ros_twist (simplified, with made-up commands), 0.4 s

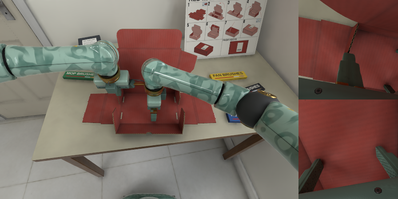R 486 -17 15, 0 0 -100, 100 1 0, 99. L 515 124 81, 18 -2 -98, -1 -100 2, 0. Base. Head 0 55. Camera 155 0 544, 58 0 -82, 0 -100 0

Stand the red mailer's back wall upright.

right_twist: {linear: {x: 0.000, y: 0.000, z: 0.000}, angular: {x: 0.00, y: 0.00, z: 0.00}}
right_gripper: {position: 0.099}
left_twist: {linear: {x: -0.005, y: 0.001, z: -0.008}, angular: {x: 0.00, y: 0.00, z: 0.00}}
left_gripper: {position: 0.000}
cmd_vel: {linear: {x: 0.000, y: 0.000}, angular: {z: 0.000}}
head: {pan: 0.00, tilt: 0.00}
